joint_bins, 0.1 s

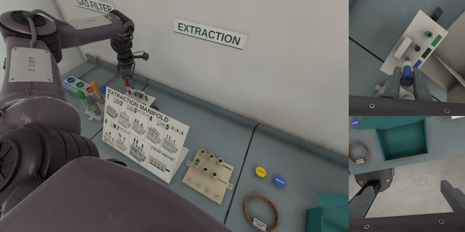R joints 8 143 -11 102 -77 51 99, 353 -485 477, 0 0 -100, 0 -100 0, 110. L joints 113 65 -133 64 -74 18 -143, 478 568 216, 0 0 -100, -77 -64 0, 19. Torso joints 882. Base. Head 36 52. Camera 115 44 726, 50 36 -79, 59 -81 0

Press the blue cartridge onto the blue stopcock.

128 128 128 128 128 128 128 255 128 128 128 128 128 128 128 78 128 128 128 128 128 128
